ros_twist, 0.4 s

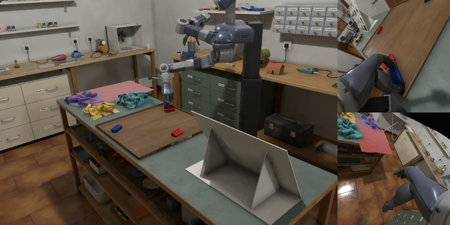R 303 -500 310, 0 0 -100, 100 0 0, 96, tips 15 -12 123, 21 106 124, 4 106 125, -13 107 122, -28 104 102. L 444 138 26, 0 0 -100, 27 -96 0, 59, tips 15 -11 125, 24 -84 126, 6 -84 125, -10 -40 64, -21 -39 58. Base. Camera 171 1853 707, 14 -91 -39, -99 -13 -5

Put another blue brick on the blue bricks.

right_twist: {linear: {x: 0.000, y: 0.000, z: 0.000}, angular: {x: 0.00, y: 0.00, z: 0.00}}
right_gripper: {position: 0.096}
right_thumb: {thumb_x: 0.000, thumb_y: 0.000, thumb_z: 0.000}
right_index: {index_x: 0.000, index_y: 0.000, index_z: 0.000}
right_middle: {middle_x: 0.000, middle_y: 0.000, middle_z: 0.000}
right_ring: {ring_x: 0.000, ring_y: 0.000, ring_z: 0.000}
right_little: {little_x: 0.000, little_y: 0.000, little_z: 0.000}
left_twist: {linear: {x: -0.004, y: 0.009, z: 0.109}, angular: {x: 0.00, y: 0.00, z: 0.07}}
left_gripper: {position: 0.043}
left_thumb: {thumb_x: 0.001, thumb_y: -0.009, thumb_z: -0.005}
left_index: {index_x: 0.000, index_y: 0.010, index_z: -0.002}
left_middle: {middle_x: 0.000, middle_y: 0.009, middle_z: -0.002}
left_ring: {ring_x: 0.000, ring_y: 0.000, ring_z: -0.007}
left_little: {little_x: 0.000, little_y: -0.003, little_z: -0.004}
cmd_vel: {linear: {x: 0.000, y: 0.000}, angular: {z: 0.000}}
